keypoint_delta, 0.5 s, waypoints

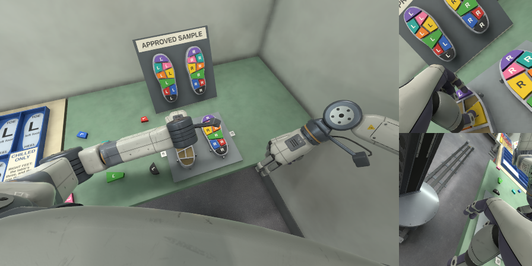R 239 519 211, -1 100 0, -94 -1 -33, 86, tips 15 -4 124, 24 98 126, 6 98 126, -10 40 66, -22 39 60. L -63 572 385, -2 99 12, 27 13 -96, 21, tips 13 -22 123, 15 -74 125, 7 -43 74, -9 -40 66, -21 -39 59. Base. Head 10 57. Camera 626, 0 84 54, 100 0 0

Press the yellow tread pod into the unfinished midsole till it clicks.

R500501504504499500495499497t500500500i500500500m500501500r500500500l500500500 L494490504496500497497498506t504504502i500502500m500500500r500500500l500500500 B500500500
